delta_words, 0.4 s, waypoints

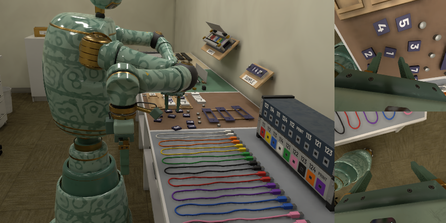R -102 398 718, 0 100 0, 15 0 -99, 110. L 40 509 1438, 0 100 0, 96 0 -29, 47. Base. Camera 557, 1 34 94, 100 -3 0

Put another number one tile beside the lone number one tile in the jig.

R right 0 L down 32 away 1 B500500500
